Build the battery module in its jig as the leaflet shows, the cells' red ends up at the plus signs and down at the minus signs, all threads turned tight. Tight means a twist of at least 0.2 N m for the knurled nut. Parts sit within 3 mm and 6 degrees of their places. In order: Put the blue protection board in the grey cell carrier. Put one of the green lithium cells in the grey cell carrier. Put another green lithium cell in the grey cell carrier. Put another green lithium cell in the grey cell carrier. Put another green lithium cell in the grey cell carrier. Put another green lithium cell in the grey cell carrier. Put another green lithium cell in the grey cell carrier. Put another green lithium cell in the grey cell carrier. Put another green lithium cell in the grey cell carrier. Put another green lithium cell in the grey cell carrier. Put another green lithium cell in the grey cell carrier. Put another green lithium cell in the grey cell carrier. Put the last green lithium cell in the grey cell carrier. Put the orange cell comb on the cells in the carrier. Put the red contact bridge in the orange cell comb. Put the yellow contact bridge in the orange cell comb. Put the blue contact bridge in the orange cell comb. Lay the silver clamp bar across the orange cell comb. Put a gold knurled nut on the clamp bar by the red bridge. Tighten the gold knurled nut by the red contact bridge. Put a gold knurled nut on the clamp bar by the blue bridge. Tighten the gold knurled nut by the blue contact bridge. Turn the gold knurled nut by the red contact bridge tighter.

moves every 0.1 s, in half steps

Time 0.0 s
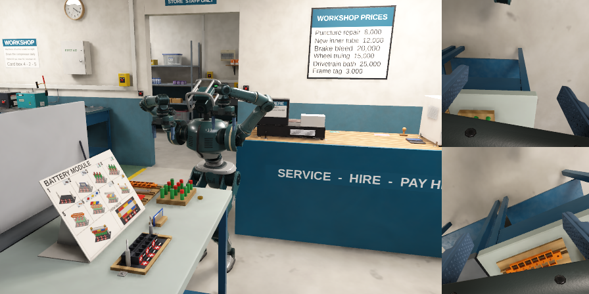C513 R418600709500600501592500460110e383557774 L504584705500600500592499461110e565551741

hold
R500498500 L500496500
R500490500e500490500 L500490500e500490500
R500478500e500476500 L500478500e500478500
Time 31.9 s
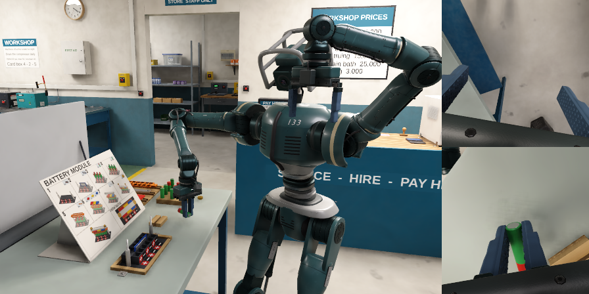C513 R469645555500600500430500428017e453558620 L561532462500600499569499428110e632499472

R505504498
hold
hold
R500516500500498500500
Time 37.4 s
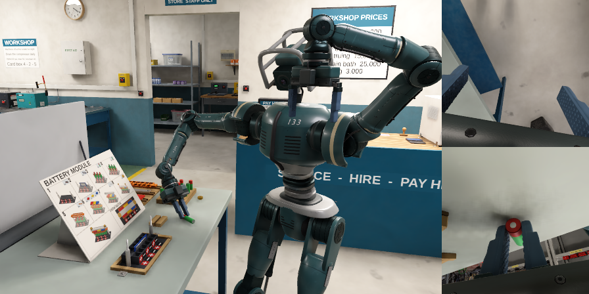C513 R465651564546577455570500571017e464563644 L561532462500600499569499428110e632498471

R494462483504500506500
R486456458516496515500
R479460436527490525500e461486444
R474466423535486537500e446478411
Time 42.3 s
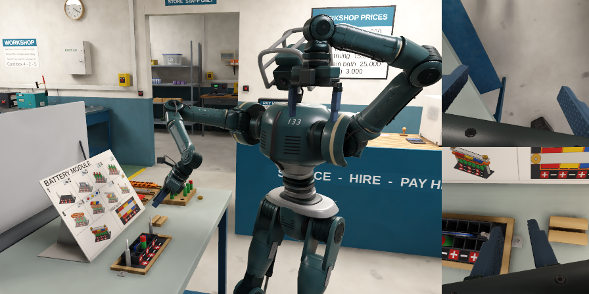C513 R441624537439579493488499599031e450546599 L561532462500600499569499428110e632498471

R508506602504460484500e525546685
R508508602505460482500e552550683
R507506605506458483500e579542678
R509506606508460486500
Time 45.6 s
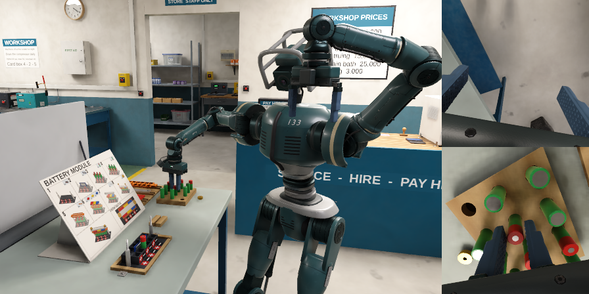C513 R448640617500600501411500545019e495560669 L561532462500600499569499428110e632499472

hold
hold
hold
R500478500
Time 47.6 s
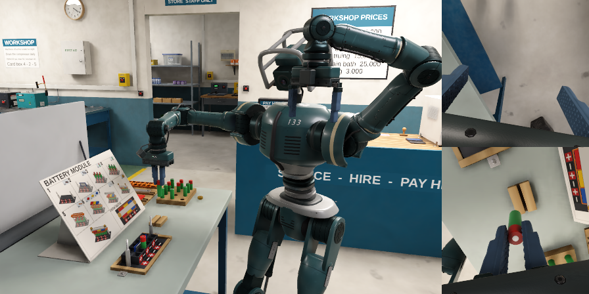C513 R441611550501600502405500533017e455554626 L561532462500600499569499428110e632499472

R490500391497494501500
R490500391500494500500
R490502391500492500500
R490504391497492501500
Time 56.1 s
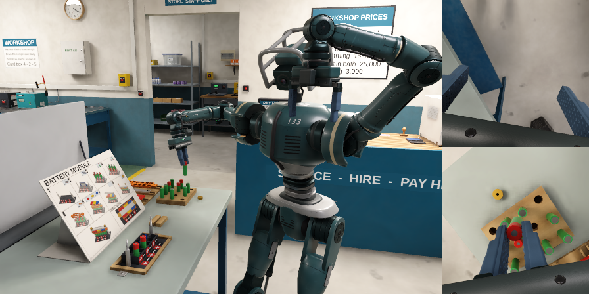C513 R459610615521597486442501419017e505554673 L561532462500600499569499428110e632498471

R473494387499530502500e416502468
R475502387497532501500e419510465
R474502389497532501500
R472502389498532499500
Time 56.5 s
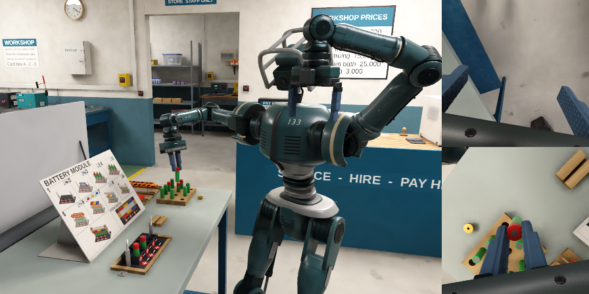C513 R453610590517597482425501434017e487555665 L561532462500600499569499428110e632498472

R471500386498532499500
R473502387500530500500
R472502389499530502500
R473502391499532502500
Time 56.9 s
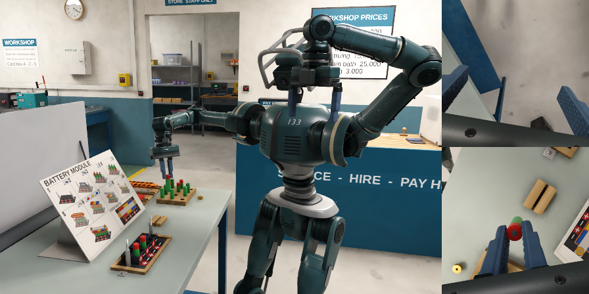C513 R447611566512597478412501453017e469557650 L561532462500600499569499428110e632498472

R472502389499532502500
R472500389499530502500
R473500391498530499500
R473502391498532499500e457500404
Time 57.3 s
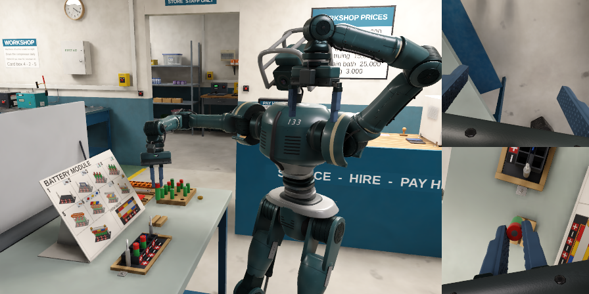C513 R441611542507597476403501474017e456560630 L561532462500600499569499428110e632498472

R471502390499532502500
R470500388499530502500
R471502390500530500500
R472502389499532502500
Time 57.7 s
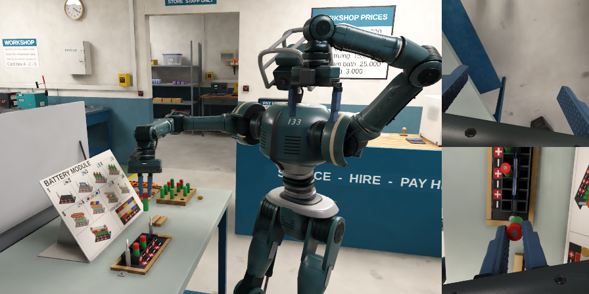C513 R435612518501597476400501497017e450560608 L561532462500600499569499428110e632498472

R471506390499532502500
R471516392499528502500
R472530399500524500500
R475552413500518500500
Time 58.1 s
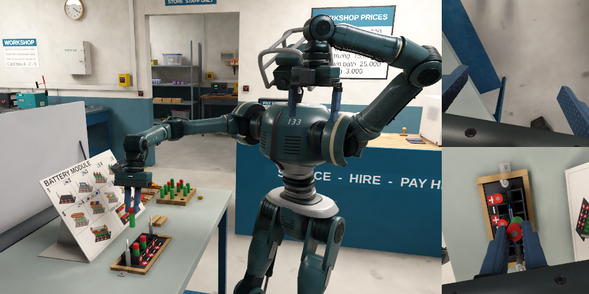C513 R429617495497597476401501517017e451562583 L561532462500600499569499428110e632498472

R480568430499512502500
R488568459499506502500
R493554484
R496530499
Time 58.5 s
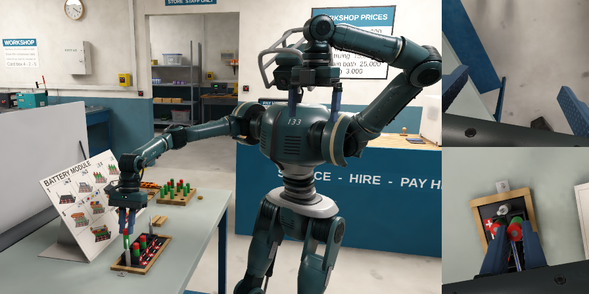C513 R427629487495597476402500521017e455568571 L561532462500600499569499428110e632498471

R497510501
hold
hold
R499516504
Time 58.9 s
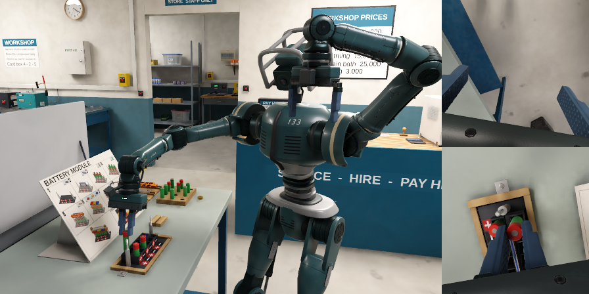C513 R427630487495597476402500521017e455568570 L561532462500600499569499428110e632498471

R499530504
R499538502
R500538500
R499532502
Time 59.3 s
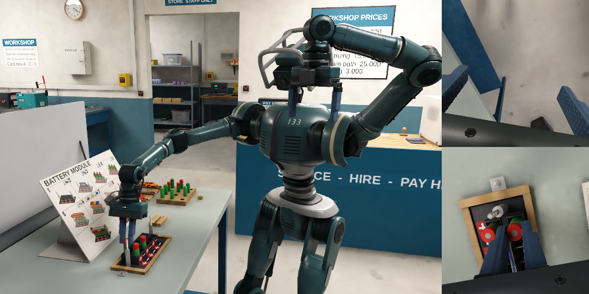C513 R427638488495597476402500521017e456572570 L561532462500600499569499428110e632498471

R500520500
R500510500
hold
hold
R499502502502500501510
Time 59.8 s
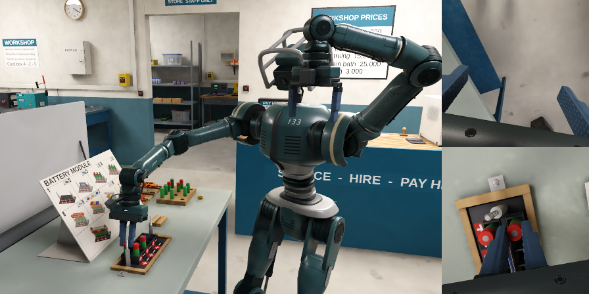C513 R427640488495597476402500521017e457573570 L561532462500600499569499428110e632498471

R500502500502500501506
hold
R500500500
R500488500
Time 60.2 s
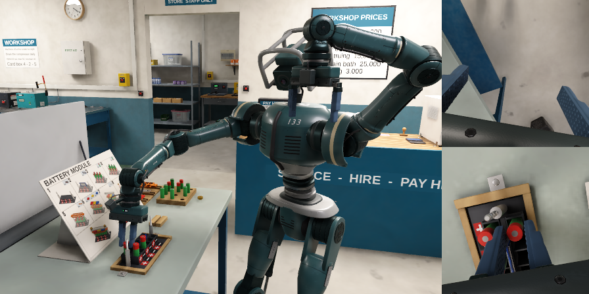C513 R427640488494597477402499521023e457573569 L561532462500600499569499428110e632498471

R500466500
R501444509
R504434529
R508440559501500498508
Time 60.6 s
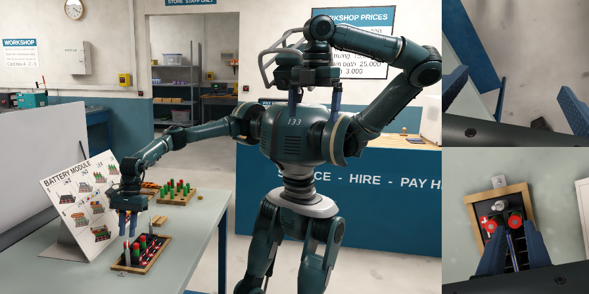C513 R428630490494597477402499521023e454568574 L561532462500600499569499428110e632498471

R514458587503500497500e474470591
R517476605505500498500
R519492612507500498500
R519502612507500498500
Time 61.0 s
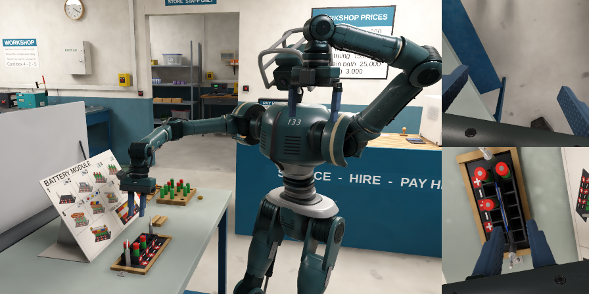C513 R431624511495598479402499521031e450563595 L561532462500600499569499428110e632498471

R519506612508500497500
R518506614508500497500
R519508612508500497500
R518508614507500498500
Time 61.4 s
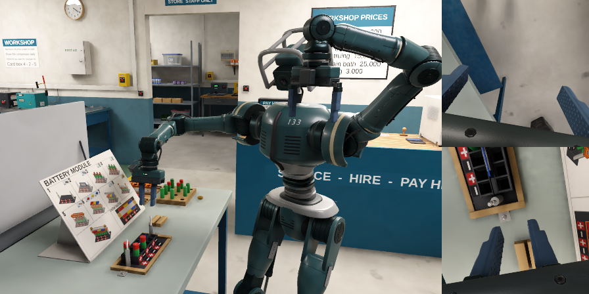C513 R435624535496599484402500521031e452562617 L561532462500600499569499428110e632498471

R518508614507498498500
R517506612507498498500
R518506610508500497500
R517506612508500497500
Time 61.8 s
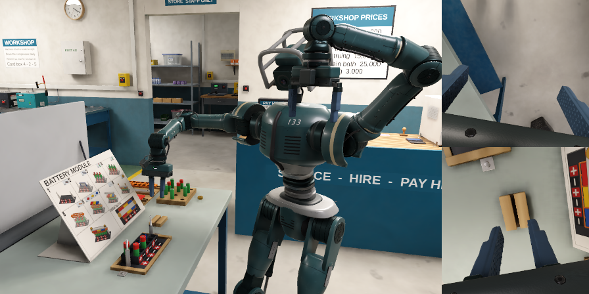C513 R439626560497599489402500520031e460561637 L561532462500600499569499428110e632498471

R517504612507500498500
R519504612507500498500
R519506612507500498500
R517506612507500498500
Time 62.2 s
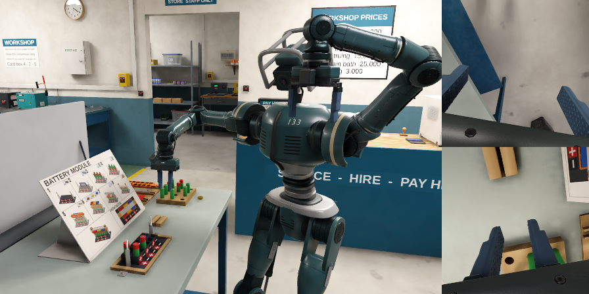C513 R443626584498600493402500520031e474557655 L561532462500600499569499428110e632498471

R517506612508500497500e574486563
R517506612508500497500e577490555
R517506612507500498500
R516508609507498498500
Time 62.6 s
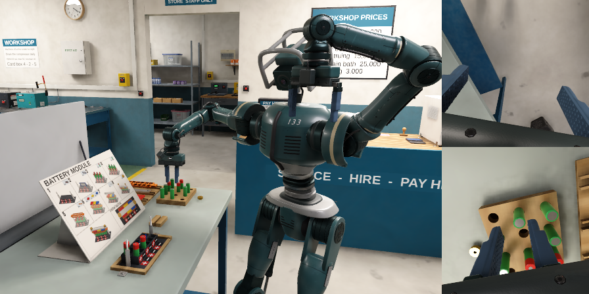C513 R447627608500600498402500520031e491554667 L561532462500600499569499428110e632498471

R517512607
R515516589503500499500
R511520562
R504518534e521500508
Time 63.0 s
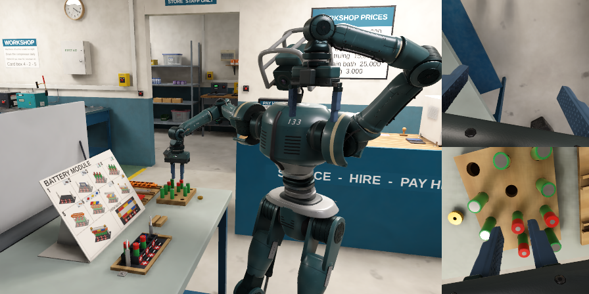C513 R450631627501600500402501520031e503550672 L561532462500600499569499428110e632498471

R499508513502500501500
hold
hold
hold
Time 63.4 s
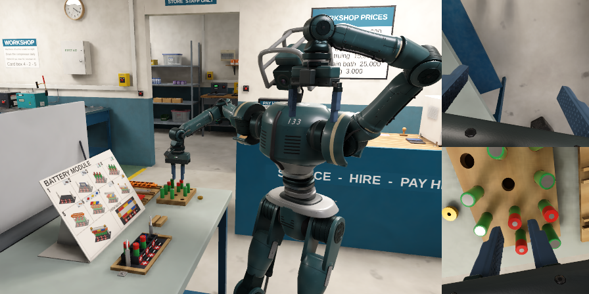C513 R450632628501600501402500520031e504550672 L561532462500600499569499428110e632498471

R500520500
R502538501
R500540500
R500532500
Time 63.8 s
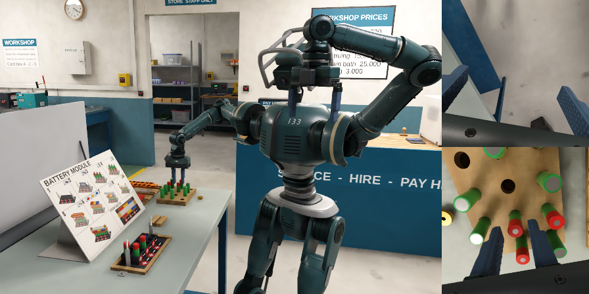C513 R450638629501600501402500520031e502551671 L561532462500600499569499428110e632498471

R500518500
hold
hold
R500498500500500500469
hold
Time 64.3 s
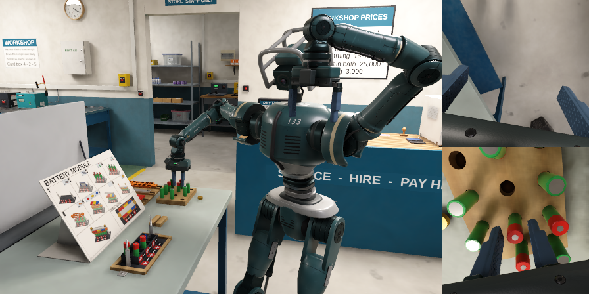C513 R450640629501600501402500520030e501551671 L561532462500600499569499428110e632498471

hold
hold
hold
hold
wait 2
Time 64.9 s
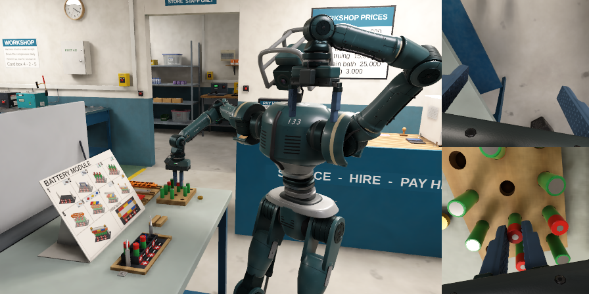C513 R450640629501600501402500520017e501551671 L561532462500600499569499428110e632498471

R500478500
R500450496e518500505
R498426482e514502503
R495414462e500502500
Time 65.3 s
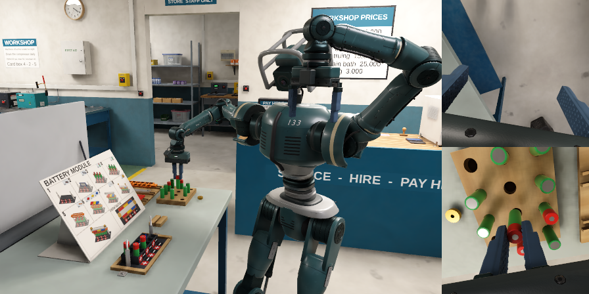C513 R450628626500600501402500520017e504551672 L561532462500600499569499428110e631499472

R489426434e463508486
R486452407e431516473
R482476390
R481490388
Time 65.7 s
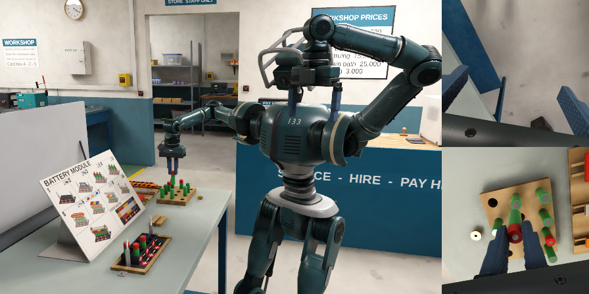C513 R446619606501600501402500520017e491553667 L561532462500600499569499428110e632498471

R483502388
R484504387500502500500
R484506387
R482506386
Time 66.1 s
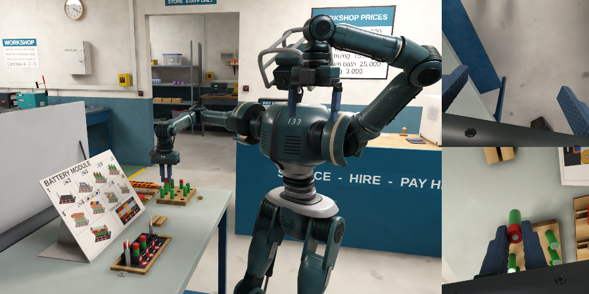C513 R443620581501600502402501520017e471557652 L561532462500600499569499428110e632498471

R482508386
R482508386
R483506388
R483506388
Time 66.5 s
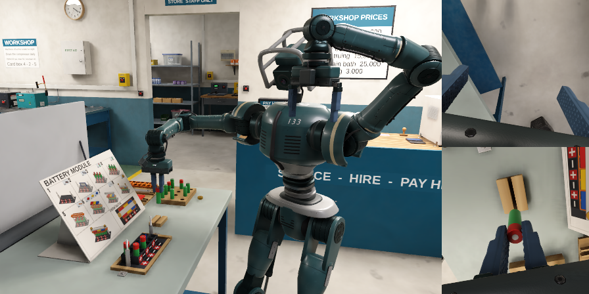C513 R439622557501600502402501521017e457562631 L561532462500600499569499428110e632498471

R483506388e462508398
R482506386
R482504386
R483504388
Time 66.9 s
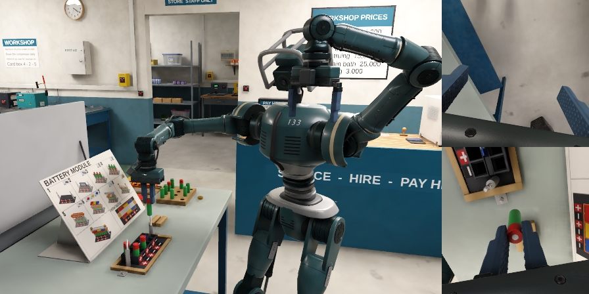C513 R435623533501600502402501521017e450564608 L561532462500600499569499428110e632499472

R483506388
R482508386
R483512388
R484516397
